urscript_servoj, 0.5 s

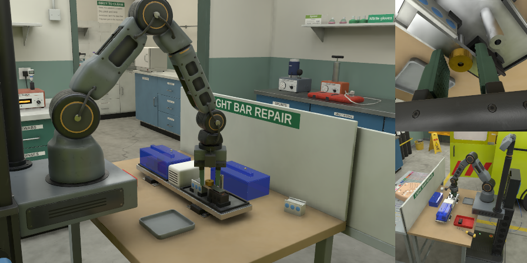R joints 11 33 121 1 26 -65, 437 -73 94, 1 0 -100, 80 -60 1, 34. Torso joints 581. Base. Camera -240 -952 513, 57 79 -23, 81 -58 2
servoj([0.1947, 0.5782, 2.1035, 0.0120, 0.4516, -1.1335])
rq_move(162)
set_torso([0.581])
set_base([0.000, 0.000, 0.0000])

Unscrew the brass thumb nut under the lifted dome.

servoj([0.1901, 0.5796, 2.1020, -0.0005, 0.4529, 0.0198])
